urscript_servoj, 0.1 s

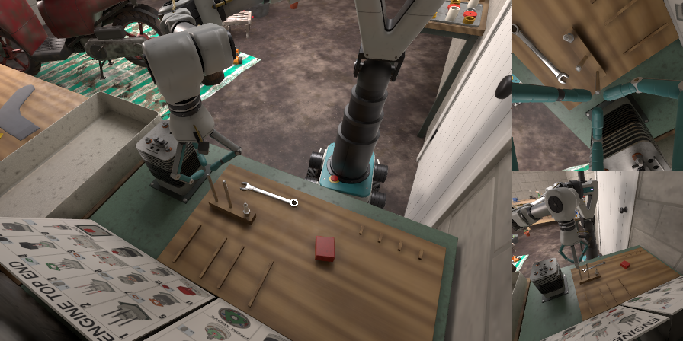R joints 69 59 -58 108 81 -105 121, 565 -348 142, 0 0 -100, 24 -97 0, 18, tips 0 -15 167, 14 7 168, -13 8 167. Torso joints 317. Base. Camera 905 -74 662, -57 -25 -78, -32 94 -7
servoj([1.2121, 1.0251, -1.0041, 1.8921, 1.4178, -1.8311, 2.1162])
rq_move(228)
set_thumb([0.000, -0.015, 0.167])
set_index([0.014, 0.007, 0.168])
set_middle([-0.013, 0.008, 0.167])
set_torso([0.317])
set_base([0.000, 0.000, 0.0000])

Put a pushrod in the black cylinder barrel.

servoj([1.1728, 1.0253, -1.0186, 1.8883, 1.3846, -1.7879, 2.1078])
rq_move(229)
set_base([0.000, 0.000, -0.0002])
